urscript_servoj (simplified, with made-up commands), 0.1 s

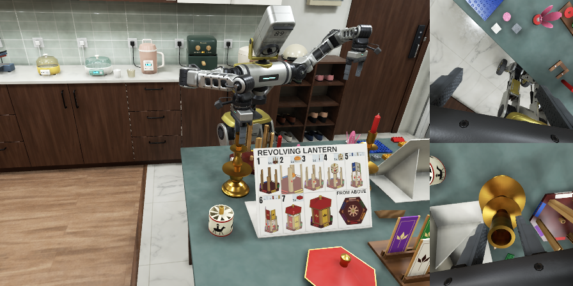R joints 116 59 -107 83 102 -96 -56, 478 -371 242, 1 0 -100, -98 18 -1, 43. L joints 8 122 18 108 -50 103 -140, 303 364 373, 0 0 -100, 25 -97 0, 110. Torso joints 389. Base. Camera 1336 -893 746, -79 39 -47, 42 90 3
right: servoj([2.0196, 1.0247, -1.8610, 1.4554, 1.7832, -1.6826, -0.9750])
right: rq_move(155)
left: servoj([0.1431, 2.1259, 0.3210, 1.8865, -0.8780, 1.7892, -2.4358])
left: rq_move(0)
set_torso([0.389])
set_base([0.000, 0.000, 0.0000])

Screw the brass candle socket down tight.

right: servoj([1.9917, 1.0318, -1.8205, 1.4540, 1.7721, -1.6938, -1.4944])
set_base([0.000, 0.000, -0.0002])
